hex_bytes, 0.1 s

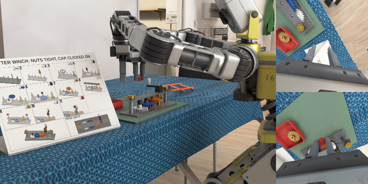R 4 234 1595, 0 100 0, 81 0 58, 23. L -56 188 1291, 0 100 0, 8 0 -100, 41. Base. Camera 367, 0 19 98, 100 0 0

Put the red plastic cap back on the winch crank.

71087879E7FA7FB75EFFF800800800800800800A0F800800800
